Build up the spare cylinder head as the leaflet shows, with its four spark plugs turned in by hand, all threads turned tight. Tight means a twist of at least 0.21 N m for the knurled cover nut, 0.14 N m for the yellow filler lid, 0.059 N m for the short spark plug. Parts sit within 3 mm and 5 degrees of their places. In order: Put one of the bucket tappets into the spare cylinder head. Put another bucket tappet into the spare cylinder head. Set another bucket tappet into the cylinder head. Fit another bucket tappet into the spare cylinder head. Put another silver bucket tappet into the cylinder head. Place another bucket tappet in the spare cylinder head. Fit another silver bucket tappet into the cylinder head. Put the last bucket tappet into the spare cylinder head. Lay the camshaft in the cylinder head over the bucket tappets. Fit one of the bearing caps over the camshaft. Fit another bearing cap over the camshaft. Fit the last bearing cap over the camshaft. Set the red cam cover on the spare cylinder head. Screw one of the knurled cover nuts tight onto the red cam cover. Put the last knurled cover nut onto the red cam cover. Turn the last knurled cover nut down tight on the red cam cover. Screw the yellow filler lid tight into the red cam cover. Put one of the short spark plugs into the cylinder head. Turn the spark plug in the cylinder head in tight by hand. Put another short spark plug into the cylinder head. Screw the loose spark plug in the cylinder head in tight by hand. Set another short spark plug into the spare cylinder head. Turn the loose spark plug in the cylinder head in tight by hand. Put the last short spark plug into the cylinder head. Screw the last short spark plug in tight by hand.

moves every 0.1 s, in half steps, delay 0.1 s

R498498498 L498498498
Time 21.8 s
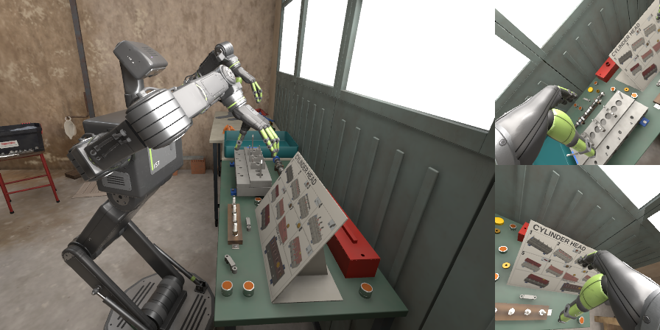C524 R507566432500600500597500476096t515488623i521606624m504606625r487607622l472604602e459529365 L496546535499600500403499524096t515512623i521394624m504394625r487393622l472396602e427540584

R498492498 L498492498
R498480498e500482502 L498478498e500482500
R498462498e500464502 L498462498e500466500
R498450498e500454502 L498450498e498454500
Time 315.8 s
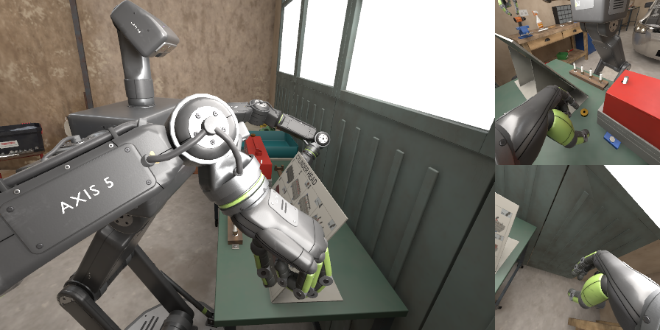C524 R514568313500600500598500482025t515527624i524567626m506567625r490540566l479539560e430546277 L540621488453587518542504591030t515484624i515422626m507456574r490460566l478461560e509555513

L493526471500500500500
L488532481e505510492
L482534484e500510498
L477532485e496510504
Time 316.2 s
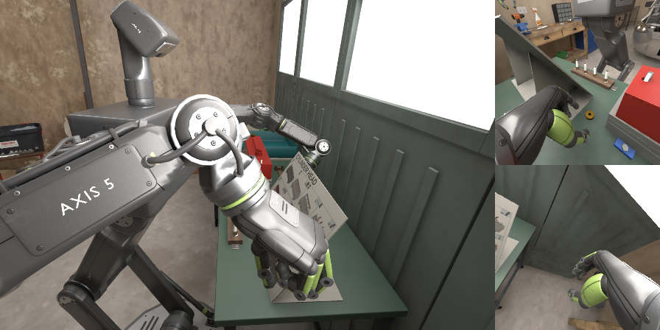C524 R514569313500600500598500482025t515527624i524567626m506567625r490540566l479539560e430546277 L540627482453586519542503591030t515484624i515422626m507456574r490460566l478461560e511558511

L473530491e493508507
L469530492
L468528494
L470528497
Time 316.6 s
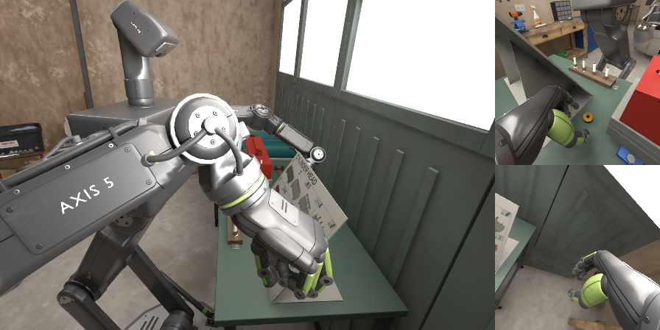C524 R514568313500600500598500482025t515527624i524567626m506567625r490540566l479539560e430546277 L534634479453586519542503591030t515484624i515422626m507456574r490460566l478461560e509560512

L474524499
L478518500
L488508501
L494502499
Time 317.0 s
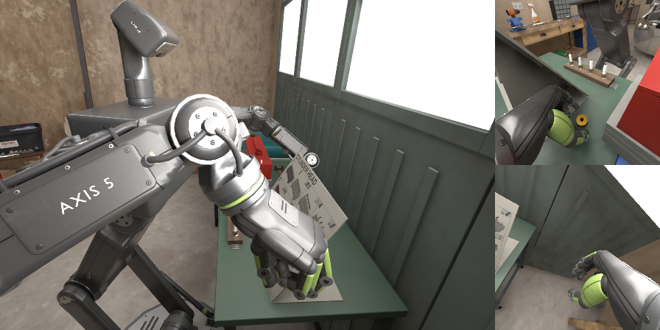C524 R514569313500600500598500482025t515527624i524567626m506567625r490540566l479539560e430546277 L529640479453586519542503591030t515484624i515422626m507456574r490460566l478461560e507562515

hold
hold
L498502502t500495500i500506500
L498506504
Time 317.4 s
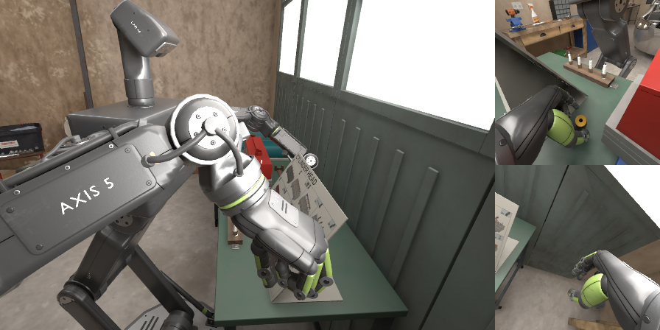C524 R514569313500600500598500482025t515527624i524567626m506567625r490540566l479539560e430546277 L528640479453586519542503591030t515484624i515422626m507456574r490460566l478461560e507562515

L498512502t500495500i500506500
L498516502t500496500i500507500
L498512500t500496500i500506500
Li500507500
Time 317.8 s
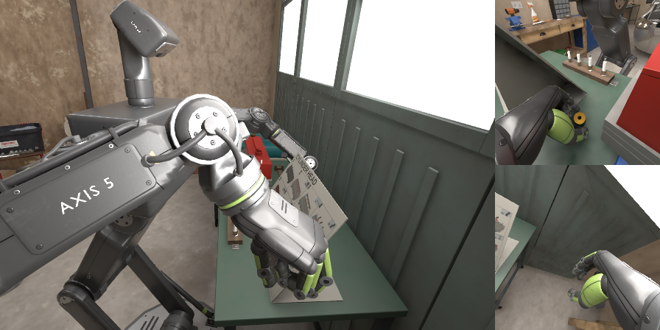C524 R514569313500600500598500482025t515527624i524567626m506567625r490540566l479539560e430546277 L528644479453586519542503591020t515479624i515430626m507456574r490460566l478461560e507564514

Lt500496500i501507500
L498496502t500496500i501507500
Lt500496500i501507499
Lt500498500i500504499
